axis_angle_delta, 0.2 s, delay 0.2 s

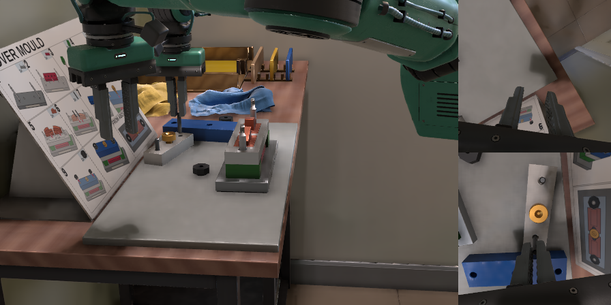R 586 116 943, 0 0 -100, 96 28 0, 6. L 480 468 1024, 0 0 -100, 44 90 0, 30. Base. Camera -40 1187 1298, 41 -85 -34, -91 -42 -3

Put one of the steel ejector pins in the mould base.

right position: 0.1 0.0 0.4; rotation: -0.52 0.77 -0.37 0.1; gripper: 0.0
left position: 0.0 0.0 0.0
base: 0.0 0.0 0.0
